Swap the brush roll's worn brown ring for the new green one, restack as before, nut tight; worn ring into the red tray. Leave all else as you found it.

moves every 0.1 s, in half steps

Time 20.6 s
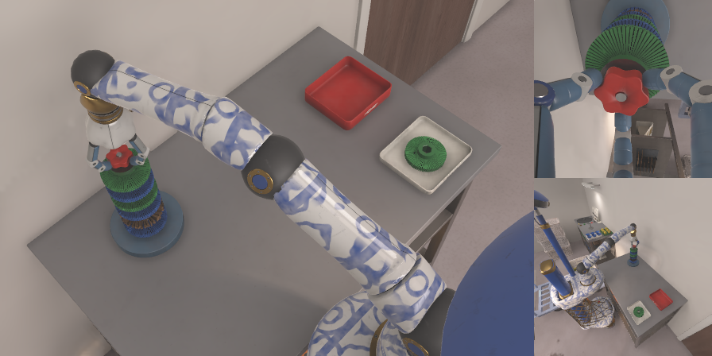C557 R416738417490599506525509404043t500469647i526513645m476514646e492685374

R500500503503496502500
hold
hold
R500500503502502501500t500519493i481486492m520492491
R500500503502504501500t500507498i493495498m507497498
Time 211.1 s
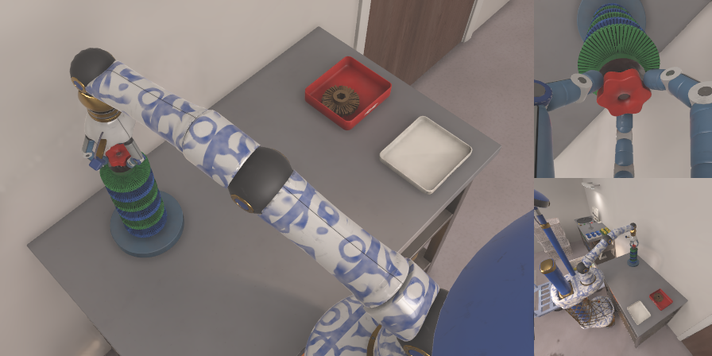C557 R416736417490599507427488567044t500471645i526516647m475517646e488682366

R497502500488614509500t500511497i480492492m518486492
R497502500487616511500
R497502500489614512500i480492491m516486492
R499502502490614510500
R497502500490616510500
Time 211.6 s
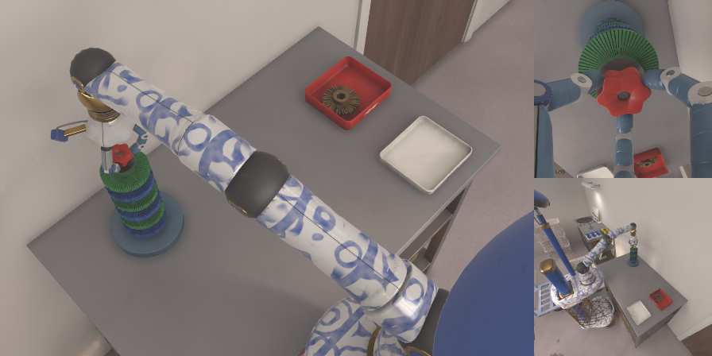C557 R416736417491599507523496597044t500470645i526516647m476516645e486683364

R497502500489616512500
R497502500489614512500
R497502500490614510500
R497502500490614510500t500514495m514488495
R497500500489614512500
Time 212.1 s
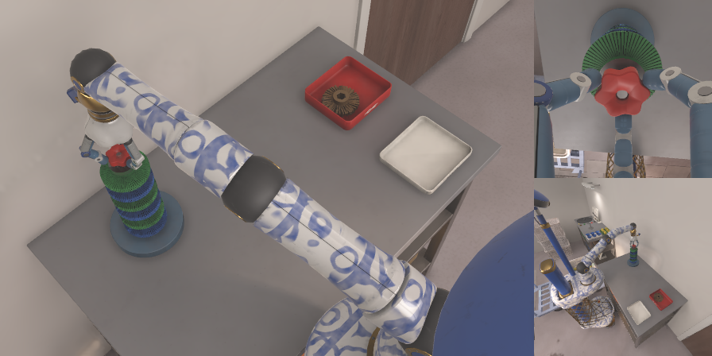C557 R416737417491599507596507527044t500469646i525515646m476515644e485683363

R497500500490606510500
R497500500494568508500
Ri483494493
R497500500500504503500
hold
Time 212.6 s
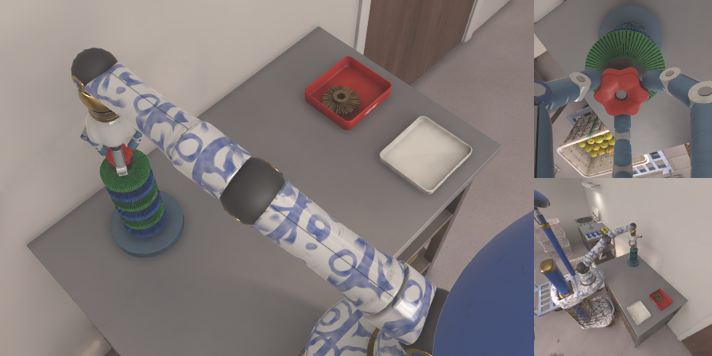C557 R416736417490599507596511476044t500468646i525515645m475514645e485683362

hold
R497502500502498501500t500512496i487495495m512492496
R497502500502496501500t500504499i495498499m504497499
R497500500502494501500t500499500i501500500m500500501
R497500500502494501500t500499500i501500500m499501500
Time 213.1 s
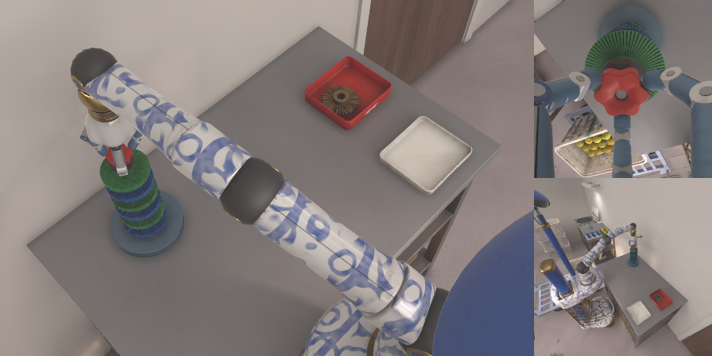C557 R416736417490599507597511478046t500468647i526515645m474514645e485683362

R497502500502494501500t500498500i501501500m499501500
R497502500502488501500t500498500i501501500m499501500
R499500502505450496500t500494500i505502500m495503500
R499500502510406493500i507503501m493505501
R500500500512386491500i507502501
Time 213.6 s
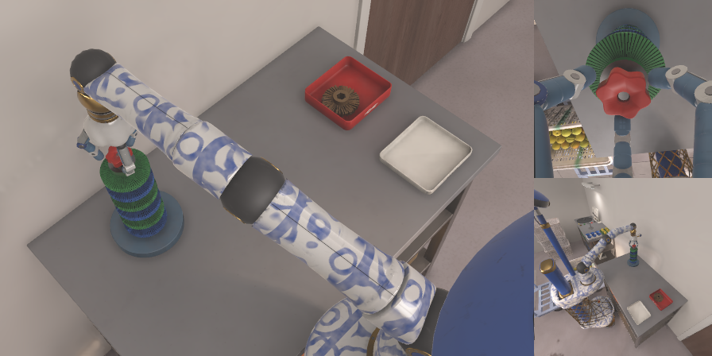C557 R416737417490599507599510505054t500463647i529518646m470516645e485683362

R502498501512382491500i504502501
R502498501512382491500e502498501
R500500500512382491500
R501500498512382491500
R502498501512384491500
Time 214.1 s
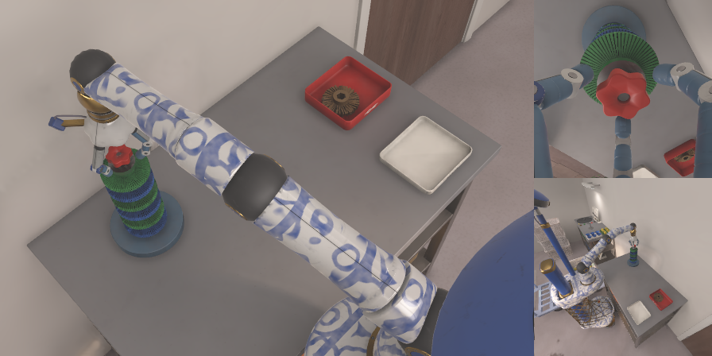C557 R416737417490599507531496595063t500461647i534520647m466520646e486682363

R502498501512384491500
R500500500512382491500
R500500500512382491500
R500500500512382491500
R500500500512382491500
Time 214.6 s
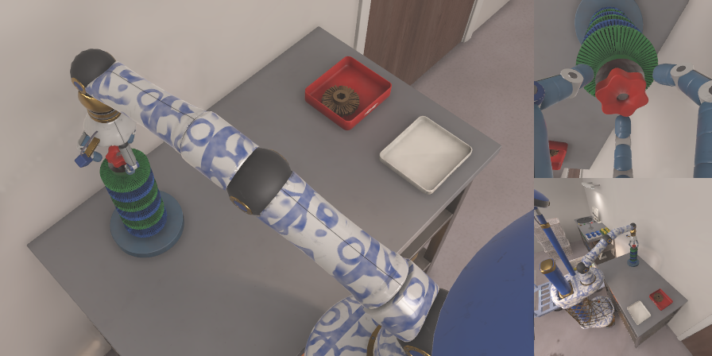C557 R416737418490599507431488571063t500461647i534520647m466520646e488682365

R500500500512382491500
R500498500512382491500
R502498501512384491500
R500500500512382491500
R501500498512382491500
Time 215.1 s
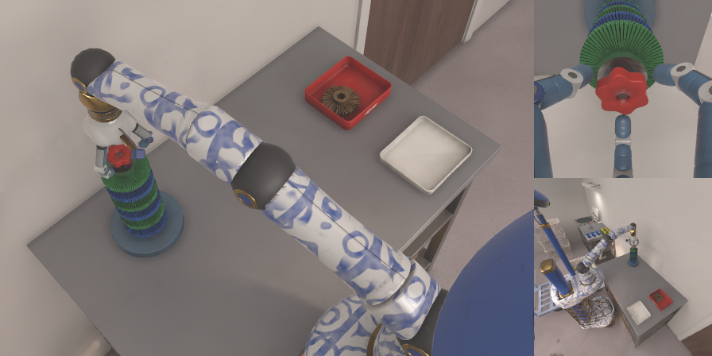C557 R416737418490599507405492470063t500461647i534520647m466520646e489682367

R500500500512382491500
R500498500513382492500
R500500500513382492500
R501498498512382491500
R501500498512384491500
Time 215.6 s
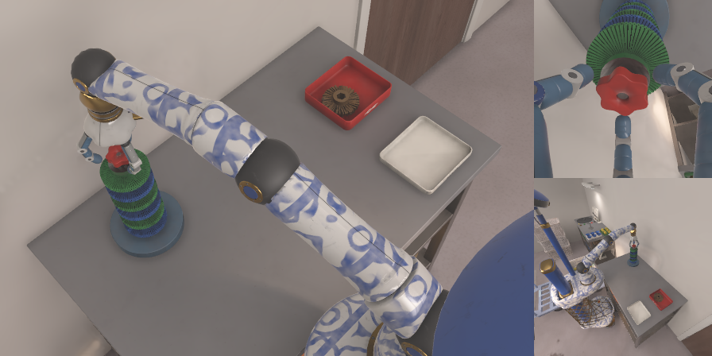C557 R416737417489599507472504404063t500461647i534520647m465520646e490682369

R500500500512390491500
R500498500508430496500
R500500500503474500500
R500500500
hold
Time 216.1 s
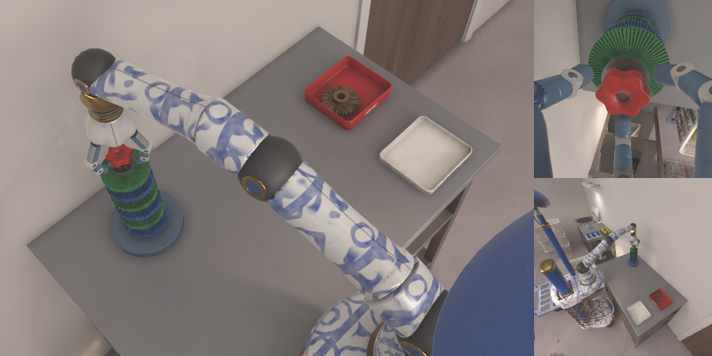C557 R416737417489599507535510407063t500461647i534520647m465520646e491681370

Rt500503500i497498500m502499500
Rt500505500i496497500m504498500
Rt500505500i496497500
Rt500505500i495497500m504498500
Rt500505500i495497500m504498500
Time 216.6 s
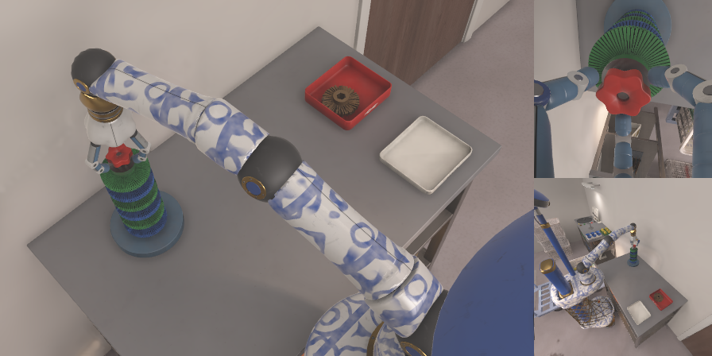C557 R416737417489599507535510407052t500467647i529517647m470518646e491681370

Rt500505500i495498500m504498500
Rt500505500i499500500m503498501
Rt500500499m503498501
Rm504497500
Rt500505498i494496498m504497498
Rt500513497i485491495m512493495
Rt500520494i478487490m519489491
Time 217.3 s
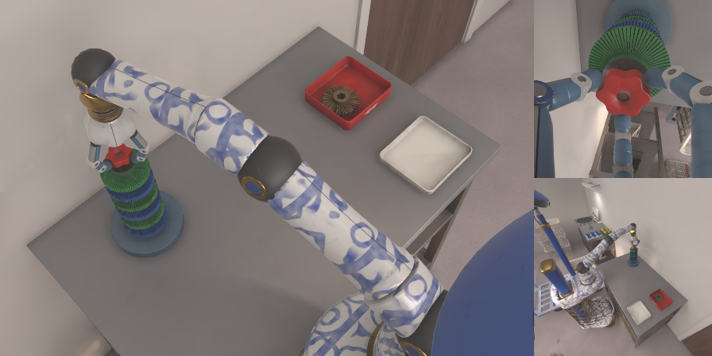C557 R416737418489599507535510407045t500470646i527516647m474515646e491681370

R500498500500508500500t500520493i477486489m521488490
R500498500495548504500
R501498498490592507500
R501498498488616509500
R501498498487620508500
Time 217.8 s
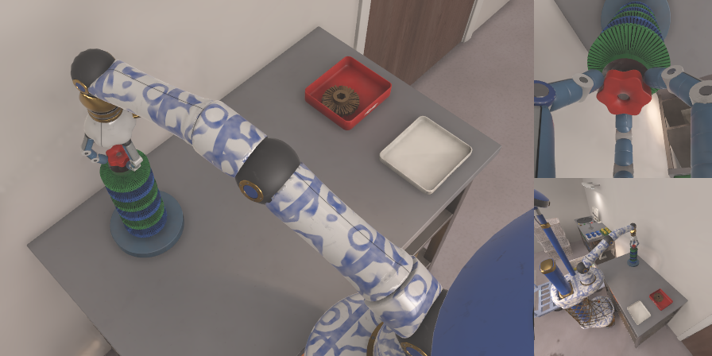C557 R416737418490599508468504405044t500471646i527515646m475516646e490681369

R501498498486620509500
R500498497487618511500
R498498499487620511500
R498498499487620511500i476488489m520485489
R498498499487620511500
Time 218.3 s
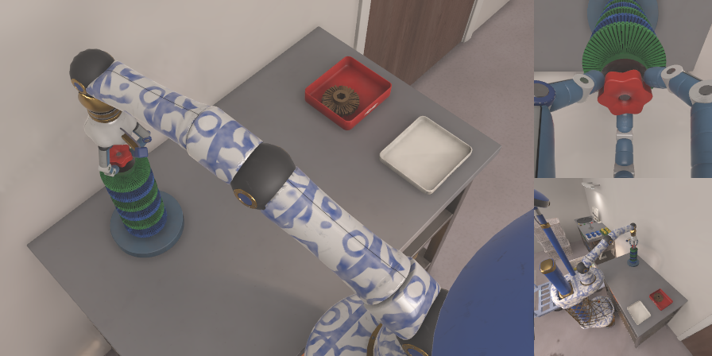C557 R416737418491599508401492485044t500472646i528515647m475517647e489682367

R498498499488618513500
R497498500488620513500
R497498500488620513500
R497498500489618512500
R496498502489620512500
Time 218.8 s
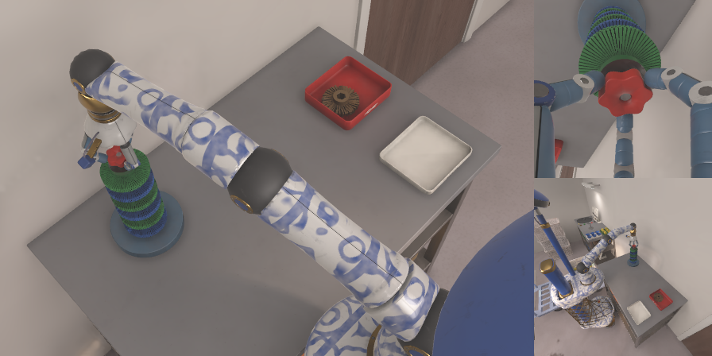C557 R416737417491599507443489582044t500472646i527516647m475517646e488682366

R496498502489620512500
R499498502489620512500
R499498502491618513500e495492484
R499498502491618513500t500517494i475488488m518484490
R499498502490618510500
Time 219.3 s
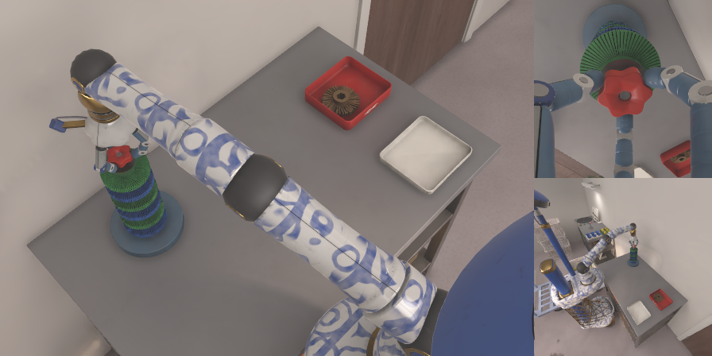C557 R416737417490599507548499588043t500471646i527515647m476516645e486683363

R498498503490620510500m517484492
R499498502490620510500
R499498502489620512500t500519493i476490489m518486493
R499498502489618512500
R500498500490610510500
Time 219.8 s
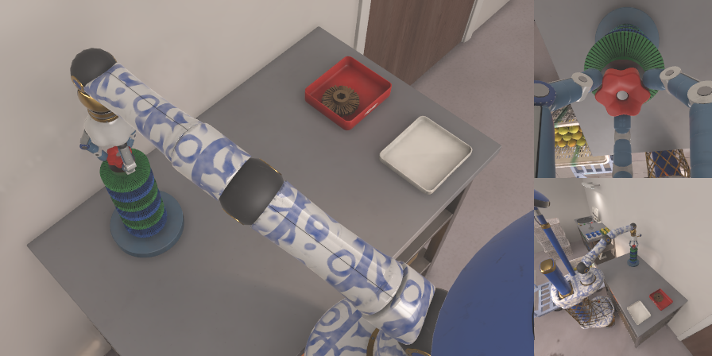C557 R416737417490599506599509507044t500470647i526515646m474514645e485684362

R500500500495570506500
R499498502499526504500i478490490
R497498500500504503500
hold
hold
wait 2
